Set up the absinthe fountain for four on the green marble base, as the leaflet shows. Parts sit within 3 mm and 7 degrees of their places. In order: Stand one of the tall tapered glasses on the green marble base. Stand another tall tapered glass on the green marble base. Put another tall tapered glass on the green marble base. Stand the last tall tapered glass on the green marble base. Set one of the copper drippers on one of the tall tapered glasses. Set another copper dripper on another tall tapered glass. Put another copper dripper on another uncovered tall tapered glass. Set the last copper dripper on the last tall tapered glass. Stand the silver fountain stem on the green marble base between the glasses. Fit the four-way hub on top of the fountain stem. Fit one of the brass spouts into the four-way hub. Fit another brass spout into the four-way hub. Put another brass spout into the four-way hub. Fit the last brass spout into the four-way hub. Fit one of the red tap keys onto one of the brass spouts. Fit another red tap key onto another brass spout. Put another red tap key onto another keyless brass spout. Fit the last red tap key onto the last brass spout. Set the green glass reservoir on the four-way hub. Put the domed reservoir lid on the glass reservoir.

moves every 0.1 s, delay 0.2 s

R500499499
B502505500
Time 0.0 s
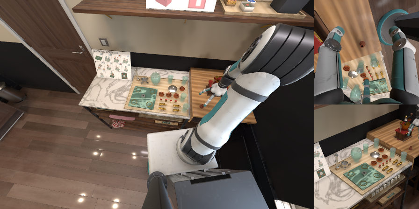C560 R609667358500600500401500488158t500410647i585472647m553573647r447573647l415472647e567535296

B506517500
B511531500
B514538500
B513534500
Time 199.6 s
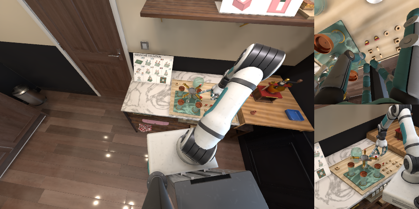C560 R627697377498600499496499400019t500482647i613463629m510514646r490514646l387464629e587560321

R499538499501509499500
R499528500501505499500
R499518499500502499500
R499509499
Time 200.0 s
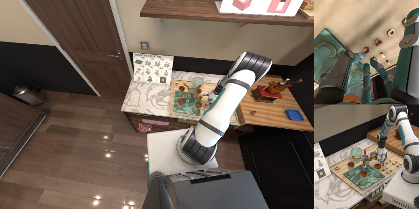C560 R627714377500600500481500402019t500482647i613463629m510514646r490514646l387464629e591571327

hold
hold
hold
hold
R499506499501499500500
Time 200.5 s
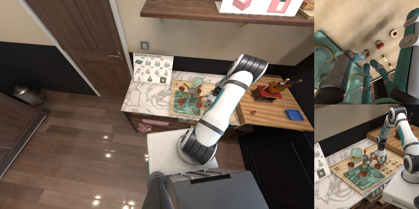C560 R627717377500600500481500402019t500482647i613463629m510514646r490514646l387464629e591572328

R499513498501498500500
R500515498500498500500
R500511499
R499506499
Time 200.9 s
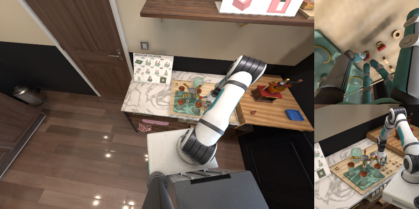C560 R627721377500600500483500402019t500482647i613463629m510514646r490514646l387464629e592575329

hold
hold
Rt500502500m500499500r501499500
Rt500505500m498497500r503496500
Rt500505500
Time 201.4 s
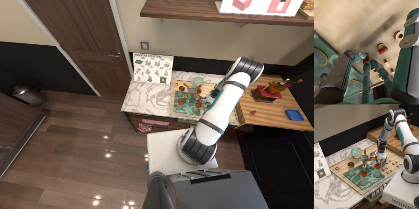C560 R627723377500600500483500401018t500482647i613463629m510514646r490514646l387464629e593577330

Rt500506500m497497500r503496500
Rt500505500m497496500r503496500
Rt500505500r503496500
Rt500501500m497496500
